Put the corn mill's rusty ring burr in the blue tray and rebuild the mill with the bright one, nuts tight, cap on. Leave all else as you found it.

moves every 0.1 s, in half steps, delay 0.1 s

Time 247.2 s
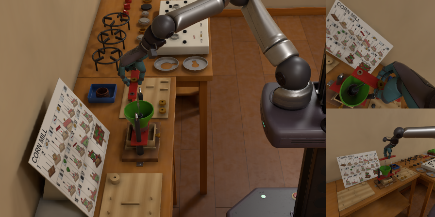C539 R461753602500600500400500507023t515526624i524563625m506564625r491540560l480537557e556700660

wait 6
R502498502
hold
hold
R508500492
R513500482
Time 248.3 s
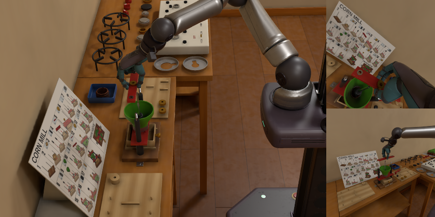C539 R461753601500600500400500507023t515526624i524563625m506564625r491540560l480537557e556700660

R519502471498500500500
R519502469498502500500
R517506473
R513508480
R510512488e494506500
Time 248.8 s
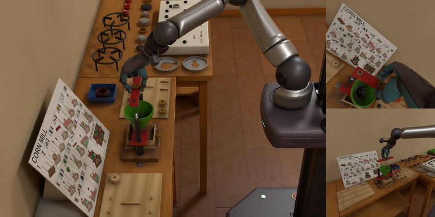C539 R464754596500600499400500508023t515526624i524563625m506564625r491540560l480537557e556699658

R506514494
R504520498
R504526500
R504530500
R504530500
